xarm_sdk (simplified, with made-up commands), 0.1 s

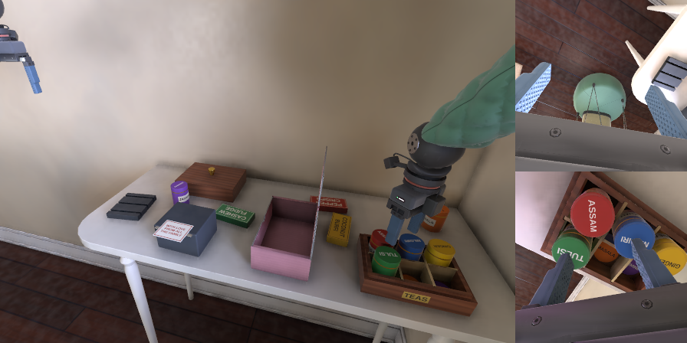R 412 -847 120, 0 1 -100, 48 -88 -1, 68. L 749 157 351, 0 0 -100, 0 -100 0, 110. Base. Camera -24 -516 505, 88 -2 -47, -2 -100 1
right.set_servo_cartesian([411.6, -847.1, 119.9, -179.6, -0.2, 28.9])
right.set_gripper_position(525)
left.set_servo_cartesian([749.5, 157.2, 351.2, -179.9, 0.1, 0.0])
left.set_gripper_position(850)
base.move(0.0, 0.0, 0.0)

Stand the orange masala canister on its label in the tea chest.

right.set_servo_cartesian([446.3, -890.2, 123.5, -179.6, -0.1, 28.9])
left.set_servo_cartesian([750.5, 156.3, 350.7, -179.9, 0.1, 0.0])
